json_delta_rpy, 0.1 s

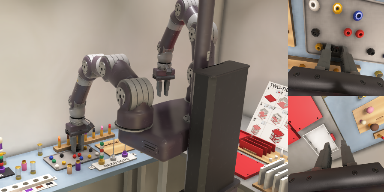R 386 -337 240, -1 0 -100, 41 91 0, 26. L 533 59 24, 0 0 -100, 14 99 0, 26. Base. Camera -883 1168 902, 64 -69 -33, -72 -69 5

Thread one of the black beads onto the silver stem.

{"left": {"position": {"x": -0.8, "y": 0.5, "z": -1.8}}}
